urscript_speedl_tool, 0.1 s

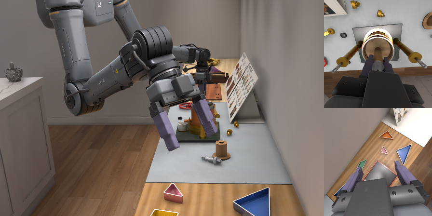R 45 282 688, 34 84 -42, -78 0 -63, 94. L 184 535 1876, -1 100 0, -38 0 -93, 30. Base. Camera 758, -2 30 95, 100 5 0

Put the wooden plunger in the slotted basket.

speedl(in_tool([0.000, 0.000, 0.000, 0.00, 0.00, 0.00]), a=5) # right
rq_move(0) # right
speedl(in_tool([0.000, -0.007, 0.129, 0.00, 0.00, 0.00]), a=5) # left
rq_move(254) # left
set_base([0.000, 0.000, 0.00])
